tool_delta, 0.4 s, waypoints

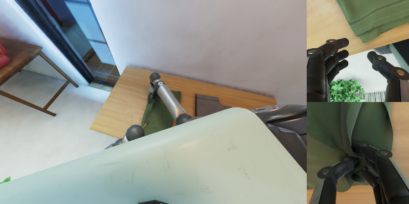R 15 773 471, 1 100 1, -97 1 25, 0, tips 0 -7 144, 23 -7 142, 0 9 149, -23 -10 141. L -95 671 117, -9 99 15, 71 16 -68, 34, tips 0 27 145, 23 -25 147, 0 -25 146, -23 -25 146. Base. Head -18 62. Camera 795, 0 88 47, 100 0 0

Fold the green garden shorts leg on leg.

R500504489t500525485i500496498m500477490r500499499 L500500500500500500501t500500500i500500500m500500501r500499500 B500500500
